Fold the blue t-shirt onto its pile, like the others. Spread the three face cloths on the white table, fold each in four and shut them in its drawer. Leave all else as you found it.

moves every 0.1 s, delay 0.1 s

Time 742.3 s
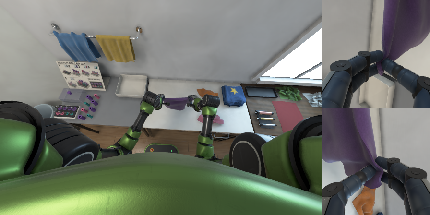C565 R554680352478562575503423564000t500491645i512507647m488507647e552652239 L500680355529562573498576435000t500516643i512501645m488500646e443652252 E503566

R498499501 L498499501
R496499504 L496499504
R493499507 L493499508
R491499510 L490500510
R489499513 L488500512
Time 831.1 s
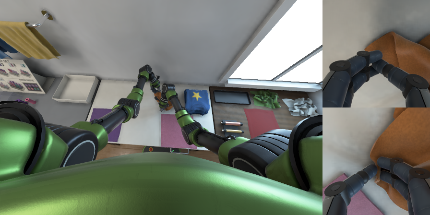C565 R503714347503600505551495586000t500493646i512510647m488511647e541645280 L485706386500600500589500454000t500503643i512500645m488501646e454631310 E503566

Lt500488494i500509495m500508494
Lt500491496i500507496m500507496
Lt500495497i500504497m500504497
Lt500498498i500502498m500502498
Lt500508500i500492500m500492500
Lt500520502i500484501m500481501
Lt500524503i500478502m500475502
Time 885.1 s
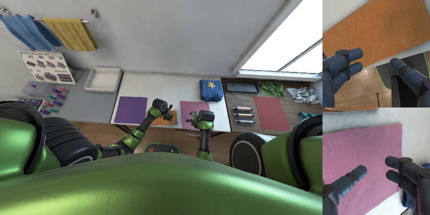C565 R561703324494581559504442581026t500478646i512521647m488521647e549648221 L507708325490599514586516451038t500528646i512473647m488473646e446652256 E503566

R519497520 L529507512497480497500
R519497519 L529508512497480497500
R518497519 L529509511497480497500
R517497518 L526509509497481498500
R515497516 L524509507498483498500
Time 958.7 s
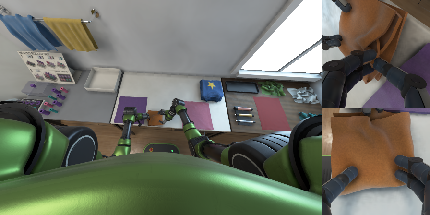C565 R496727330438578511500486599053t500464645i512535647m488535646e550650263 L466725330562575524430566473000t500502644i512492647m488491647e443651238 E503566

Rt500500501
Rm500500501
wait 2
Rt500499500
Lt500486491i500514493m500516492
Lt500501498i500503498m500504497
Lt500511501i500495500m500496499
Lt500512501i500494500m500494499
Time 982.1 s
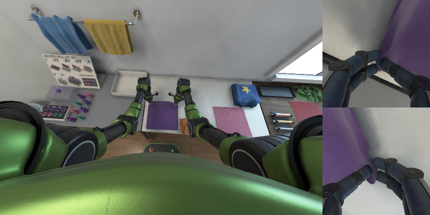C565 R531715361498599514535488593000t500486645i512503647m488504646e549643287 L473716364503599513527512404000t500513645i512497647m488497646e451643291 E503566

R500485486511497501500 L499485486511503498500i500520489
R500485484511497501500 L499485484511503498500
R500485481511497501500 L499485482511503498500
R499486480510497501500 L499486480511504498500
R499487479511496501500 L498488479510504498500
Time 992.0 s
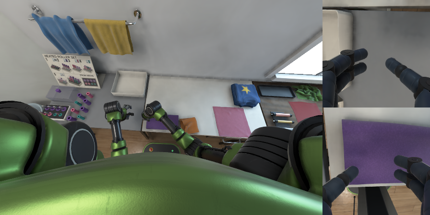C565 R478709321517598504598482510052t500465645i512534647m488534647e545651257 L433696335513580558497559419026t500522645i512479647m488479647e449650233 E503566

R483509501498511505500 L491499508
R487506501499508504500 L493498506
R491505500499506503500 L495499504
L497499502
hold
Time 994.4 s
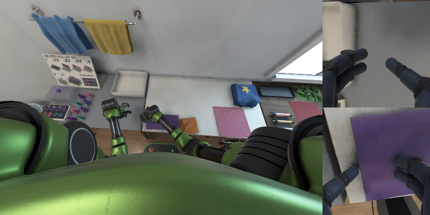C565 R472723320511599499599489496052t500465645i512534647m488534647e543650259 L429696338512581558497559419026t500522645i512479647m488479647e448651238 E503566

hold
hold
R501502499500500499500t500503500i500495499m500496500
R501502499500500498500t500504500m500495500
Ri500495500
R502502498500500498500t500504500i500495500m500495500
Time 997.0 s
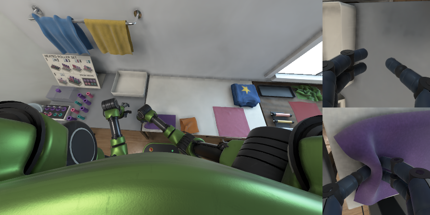C565 R471723321530595499595469496007t500486645i512511647m488510647e535648264 L429696339512581558497559419026t500522645i512479647m488479647e448651238 E503566

Rt500525487i500479490m500478489
R502502499
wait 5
R502500499
R503498499500501501500
R503495499500501503500
R504492499500500504500
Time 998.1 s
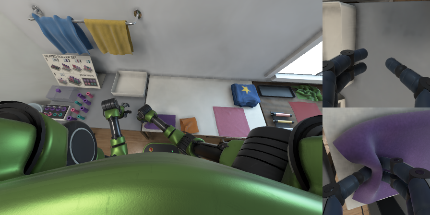C565 R472723320531595499595469496004t500488645i512510647m488509647e535648264 L429696339512581558497559419026t500522645i512479647m488479647e448651238 E503566

R505490499500500505500
R505488498500500506500
R506486499500500507500
R507486499501500507500
R509486499501500508500
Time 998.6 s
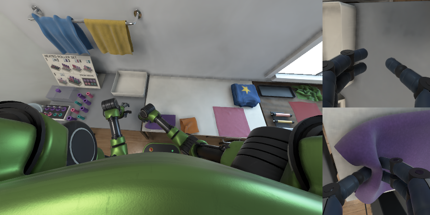C565 R473718320523597499597477496004t500488645i512509646m488509647e540650261 L429696338512581558497559419026t500522645i512479647m488479647e448651238 E503566

R510486498501500509500
R511487499500500510500
R512488499500500510500
R513489499500500510500
R513489498501500510500
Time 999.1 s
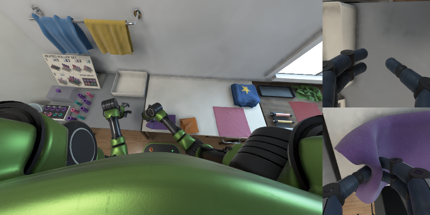C565 R477712320509600499600491496004t500488645i512509646m488509647e547651255 L429696338512581558497559419026t500522645i512479647m488479647e448651238 E503566

R514490498501500510500
R514491498501500509500
R510494499500500506500
R505498499500500503500
hold
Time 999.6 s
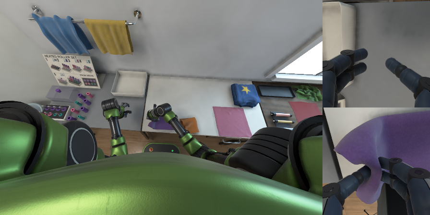C565 R482708320494600500600506496004t500487645i512508646m488508646e553652248 L429696338512581558497559419026t500522645i512479647m488479647e448651238 E503566

R500500499
hold
hold
hold
R502498499500500502500
R504497499500500503500
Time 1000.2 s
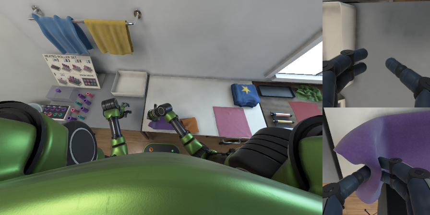C565 R483708320493600500600507496004t500487645i512508646m488508646e553652248 L429696338512581558497559419026t500522645i512479647m488479647e448651238 E503566

R508497499500500506500
R511496499501500507500
R514495498501500510500
R516494498501500512500
R518495498500500513500
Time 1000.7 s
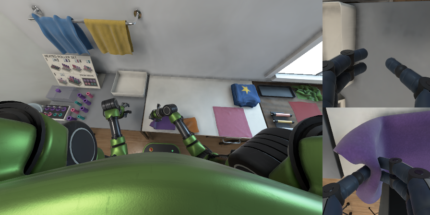C565 R487707319483598501598517496004t500487645i512508646m488508646e556652244 L429696338512581558497559419026t500522645i512479647m488479647e448651238 E503566

R519497498500500513500
R519498498501500513500
R520499498501500513500m500481491
R520500498501500514500
R521501498501500514500
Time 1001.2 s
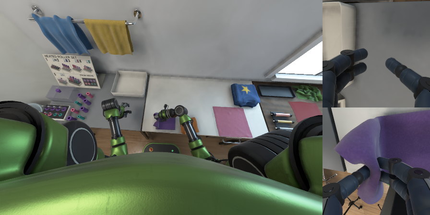C565 R495705319462593502593538496004t500486645i512507646m488507646e558651236 L429696338512581558497559419026t500522645i512479647m488479647e448651238 E503566

R521503498501500514500
R522504499500500513500t500526486
R522506498500500513500
R522507498500500513500
R521508498501500514500
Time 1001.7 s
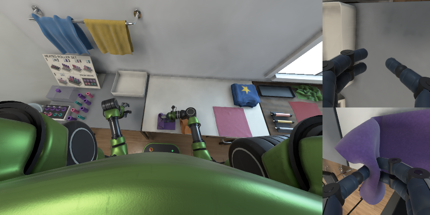C565 R504707319443582502582557496003t500486646i512507645m488507645e555651233 L429696339512581558497559419026t500522645i512479647m488479647e448651238 E503566

R521509499501500514500
R520511499501500513500
R519513499501500512500
R517513498500500511500
R515512498500500509500
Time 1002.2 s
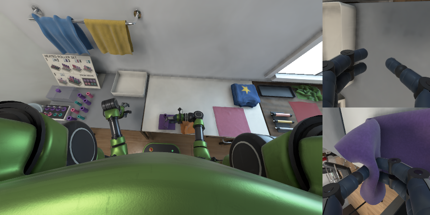C565 R513712318427568504568573497003t500486646i512506645m488506645e552651237 L429696338512581558497559419026t500522645i512479647m488479647e448651238 E503566

R512510499500500507500
R509508499500500505500
R505505499
hold
hold
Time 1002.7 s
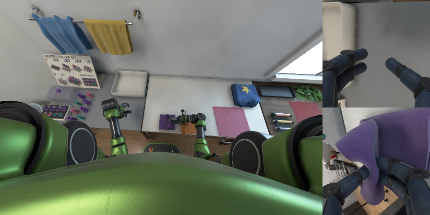C565 R517715318421561504561579497003t500485646i512506645m488506644e553652243 L429696338512581558497559419026t500522645i512479647m488479647e448651238 E503566

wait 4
R499500499
hold
hold
hold
R502499499
R503499499500500501500
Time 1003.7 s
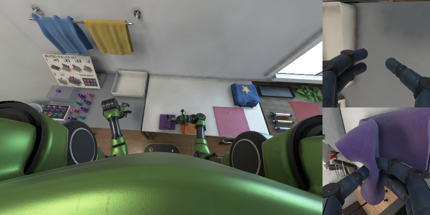C565 R517715318421562504562579497003t500485646i512506645m488506644e553652243 L429696338512581558497559419026t500522645i512479647m488479647e448651238 E503566

R504500499501500502500
R504500499501500503500
R504500499
R503500499500500502500
hold
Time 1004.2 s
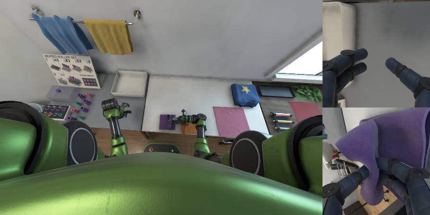C565 R518715318420559504559580497003t500485646i512506645m488505644e553652245 L429696338512581558497559419026t500522645i512479647m488479647e448651238 E503566

R501499499
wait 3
R500499499t500524487i500487494m500487494
R500498499t500509494i500501499m500500499
R500497499t500493499i500516502m500516502
R499497499t500487499i500521502m500521502
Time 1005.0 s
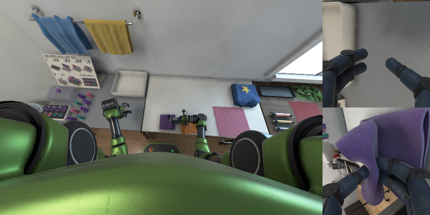C565 R519715318419559504559581497005t500485645i512508645m488507644e553652245 L429696338512581558497559419026t500522645i512479647m488479647e448651238 E503566

R499497499t500484501i500520502m500521502
R499497499t500491501i500511501m500511501
R499496499t500497500i500503500m500504500
R499496499
R499496499m500499500
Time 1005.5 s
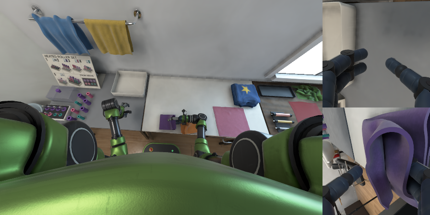C565 R518714318419559504559581497040t500471646i512528647m488528647e553652244 L429696338512581558497559419026t500522645i512479647m488479647e448651238 E503566

R500496499
R500497499
R500497499
hold
hold
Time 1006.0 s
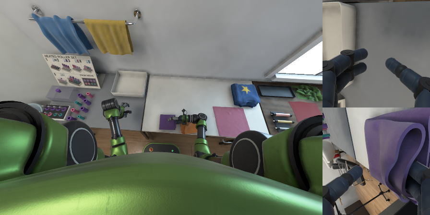C565 R518713318419559504559581497039t500471645i512528647m488527647e553652243 L429696338512581558497559419026t500522645i512479647m488479647e448651238 E503566

hold
R503499499500500499500
R506499499500500498500
R510498499500500496500
R513498499500500494500
R515497498499500493500
R515495498500500493500
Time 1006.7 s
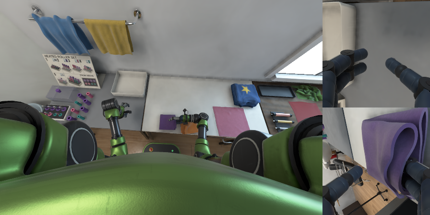C565 R521712318422562504562578497039t500471645i512528647m488527647e552652242 L429696338512581558497559419026t500522645i512479647m488479647e448651238 E503566

R514494498500499493500
R512493498500499492500
R511489499501498491500
R509485499502497490500
R508480499503496490500
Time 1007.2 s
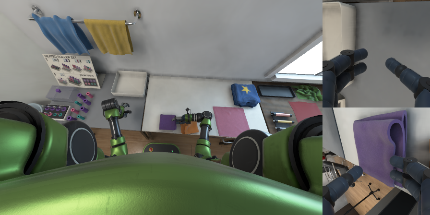C565 R528710318430571503571570498039t500471645i512528647m488527647e551652240 L429696338512581558497559419026t500522645i512479647m488479647e448651238 E503566

R506478498503496490500
R505479499503497492500
R503484499502498494500
R502491499
R500496499500499499500
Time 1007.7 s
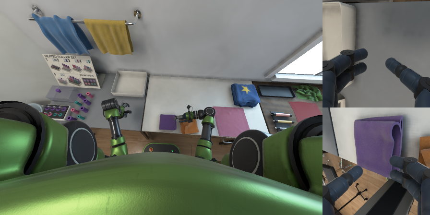C565 R531701318440580503580559504039t500471645i512528647m488527647e550651237 L429696339512581558497559419026t500522645i512479647m488479647e448651238 E503566

hold
hold
hold
R501499499501499499500t500502500i500498500m500498500 L502499498
R502499500503499497500t500505499i500495499m500495499 L505499497
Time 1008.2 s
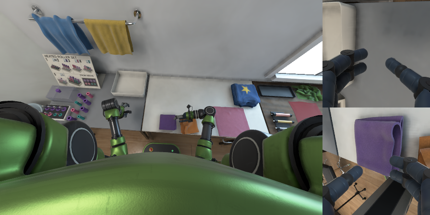C565 R531700318441581503581559505039t500471645i512528647m488527647e550651237 L429696338512581558497559419026t500522645i512479647m488479647e448651238 E503566

R503498500505498496500t500502500i500498500m500498500 L509500496
R504497500506497494500t500499500i500501500m500501500 L513500496
R505496501508496493500i500502500 L517500495501501500500
R506496502510495491500 L519499494501501499500
R507496503512494490500 L523500493
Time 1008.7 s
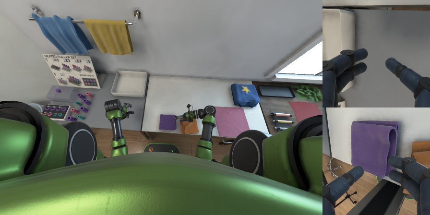C565 R533699318448585508585551514036t500473645i512526646m488526647e550651235 L435696337512580558496559419026t500522645i512479647m488479647e448650236 E503566

R507496504513493488500 L525500493501501499500
R507496505514493488500 L527501492501501499500
R507496506514493487500 L528500492501501498500
R506497507514493487500 L528500492501501498500
R505497508514493487500 L528501492
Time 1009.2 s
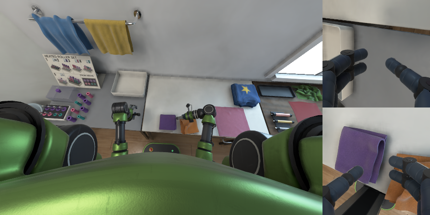C565 R536698321463590521590529532037t500472645i512526646m488526647e549651232 L447696334514579559496560420026t500522645i512479647m488479647e445649230 E503566

R504498509514493487500 L528501493501501499500
R504498509514493487500 L528501494501501499500
R503499510515493487500 L528501493501501498500
R502499510514492487500 L528502493501501498500
R501499511510491488500 L527502494501501498500
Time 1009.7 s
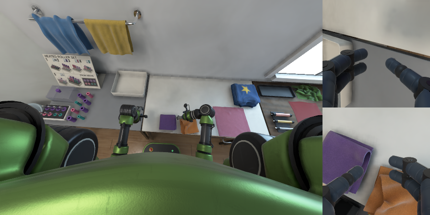C565 R539697326479590539589502545037t500472645i512526646m488526647e550650229 L459697331516578560497561421026t500522645i512479647m488479647e440648227 E503566

R500499512506489488500 L527502494502502498500
R500500515503488488500 L527501495
R500501516502487488500 L527502495502502498500
R500501518501487489500 L527502495
R500501519501487489500 L527503494502501498500
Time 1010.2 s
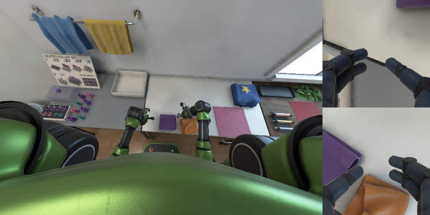C565 R539698333488589543578481560037t500472645i512526646m488526647e552651233 L472698329518576562496563423026t500522645i512479647m488479647e435648227 E503566

R499501520502487488500 L527502494502501498500
R499501521502487488500 L527503494
R499502521502487488500 L527503495501502498500
R499502522501488489500 L526503495502502498500
R499503521501489490500 L524503496
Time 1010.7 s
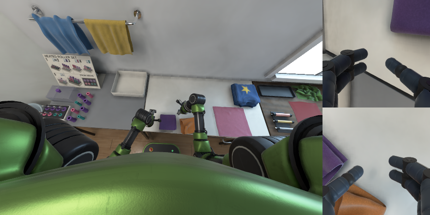C565 R539699343496590544559467574037t500472645i512526646m488526647e554652244 L484700327521575563497565424026t500522645i512479647m488479647e431648230 E503566

R499502519501490491500 L521503496
R499502516502491492500 L518502497501501499500
R499501514501493493500 L515502497
R499501510501495495500 L511501497501501499500
R499501507501496496500 L508501498
